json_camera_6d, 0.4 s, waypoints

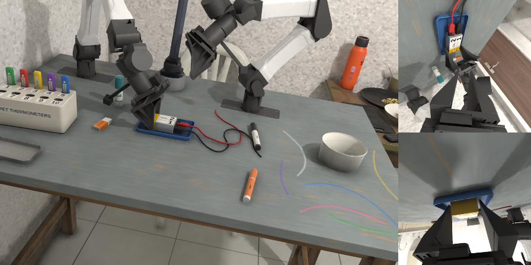R -136 -33 1081, 53 77 34, 15 -48 86, 62. L -13 -164 1058, -70 70 -15, 3 -18 -98, 24. Camera 550, 12 -86 -50
{"right": {"position": [-0.136, -0.033, 1.081], "rotation": [-0.835, 0.408, 0.369, 0.145, -0.484, 0.863], "gripper": 0.062}, "left": {"position": [-0.013, -0.164, 1.058], "rotation": [0.713, 0.693, -0.109, 0.027, -0.182, -0.983], "gripper": 0.024}}

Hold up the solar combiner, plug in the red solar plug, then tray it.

{"right": {"position": [-0.134, -0.045, 1.073], "rotation": [-0.833, 0.415, 0.365, 0.142, -0.477, 0.867], "gripper": 0.062}, "left": {"position": [-0.013, -0.164, 1.058], "rotation": [0.713, 0.692, -0.109, 0.027, -0.182, -0.983], "gripper": 0.024}}
